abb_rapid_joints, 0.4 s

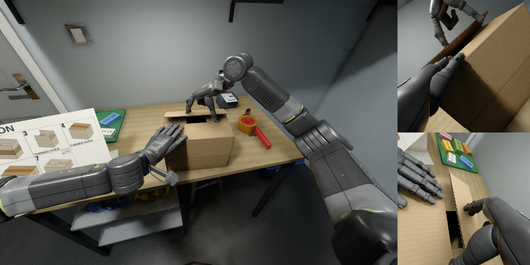R joints 78 37 -51 88 77 -81 -4, 563 -158 225, 1 0 -100, 69 73 1, 96, tips 15 -12 123, 24 107 124, 6 106 126, -10 40 66, -22 39 60. L joints 80 34 -92 121 15 -58 76, 478 -26 134, 39 -26 -88, -74 48 -47, 30, tips 56 -104 75, 27 -144 97, 4 -153 102, -17 -145 98, -40 -123 85. Torso joints 279. Base. Head -15 38. Camera 100 -21 557, 72 -20 -66, -25 -97 1
T_ROB_R: MoveAbsJ [77.8,37.4,-50.8,87.6,77.5,-81.2,-4.2], vmax, fine, tool0;
T_ROB_R: g_MoveTo 96.0;
T_ROB_R: Set_thumb [15.4,-12.2,123.0];
T_ROB_R: Set_index [24.0,107.2,123.7];
T_ROB_R: Set_middle [6.5,106.2,125.5];
T_ROB_R: Set_ring [-10.3,40.0,66.0];
T_ROB_R: Set_little [-21.8,39.0,59.9];
T_ROB_L: MoveAbsJ [79.7,33.5,-91.6,121.1,14.5,-57.7,75.5], vmax, fine, tool0;
T_ROB_L: g_MoveTo 29.8;
T_ROB_L: Set_thumb [56.3,-103.6,74.6];
T_ROB_L: Set_index [26.6,-143.5,97.1];
T_ROB_L: Set_middle [4.4,-153.3,102.2];
T_ROB_L: Set_ring [-17.3,-144.9,97.9];
T_ROB_L: Set_little [-39.8,-122.8,85.0];
Set_torso [279.1];
Set_base [0.0,0.0,0.0];
Set_head [-14.6,38.4];

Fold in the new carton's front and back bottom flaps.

T_ROB_R: MoveAbsJ [75.6,38.8,-52.1,89.8,77.6,-79.4,-4.1], vmax, fine, tool0;
T_ROB_R: Set_thumb [15.6,-12.8,122.8];
T_ROB_R: Set_index [28.9,98.1,126.4];
T_ROB_R: Set_middle [6.1,106.3,125.8];
T_ROB_R: Set_ring [-10.4,40.1,66.0];
T_ROB_R: Set_little [-21.0,39.2,59.8];
T_ROB_L: MoveAbsJ [81.4,32.9,-91.9,120.7,18.8,-58.6,74.1], vmax, fine, tool0;
T_ROB_L: g_MoveTo 27.5;
T_ROB_L: Set_thumb [56.4,-102.7,76.0];
T_ROB_L: Set_index [26.6,-140.5,100.2];
T_ROB_L: Set_middle [4.9,-149.7,106.2];
T_ROB_L: Set_ring [-17.3,-142.6,99.3];
T_ROB_L: Set_little [-39.4,-122.5,85.3];
Set_head [-14.6,38.5];
